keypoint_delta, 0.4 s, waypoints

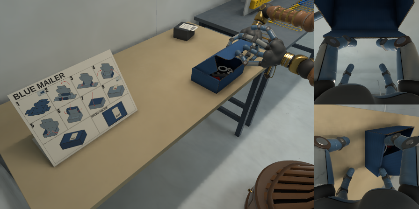R 461 687 1146, -48 75 -47, -87 -48 13, 125, tips 0 -72 179, 74 1 179, 1 73 179, -72 0 179. L 398 503 959, -71 -3 70, -51 71 -49, 104, tips 0 49 179, 49 0 179, 0 -75 179, -74 0 179. Base. Camera 748, -1 68 74, 100 1 0

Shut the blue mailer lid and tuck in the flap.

R498505497495495507517515501t500500500i491493501m492494500r500500500 L499515499498475506504483491t500500500i503502501m500500500r500500500 B500500500
